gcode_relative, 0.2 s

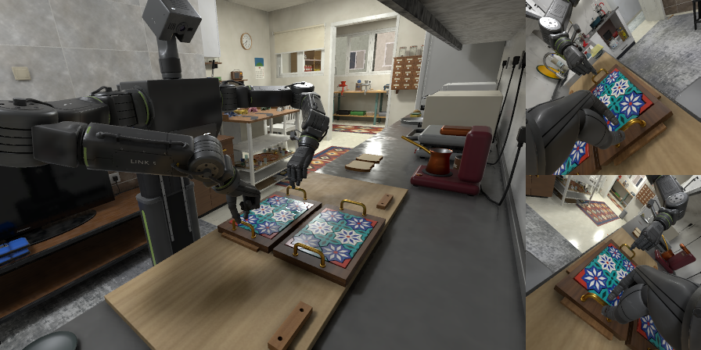R 441 -127 981, 0 0 -100, 0 100 0, 4, tips 13 27 105, 13 51 106, 5 36 61, -8 34 54, -18 33 49. L 441 122 981, 0 0 -100, -1 100 0, 5, tips 13 -27 105, 13 -52 106, 6 -36 62, -8 -34 55, -18 -33 49. Base. Camera 844 -537 1294, -59 73 -34, 79 61 -5

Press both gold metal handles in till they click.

T1 G91 G1 X0.0 Y-0.1 Z-1.2 A0.0 B0.0 C0.0 S0.0
T1 M100 (thumb) -0.1 2.1 0.0
T1 M100 (index) 0.0 -1.8 0.0
T2 G91 G1 X0.4 Y0.1 Z-0.5 A0.2 B-0.4 C-0.5 S0.0
T2 M100 (thumb) 0.0 -2.0 0.0
T2 M100 (index) 0.0 1.9 0.0
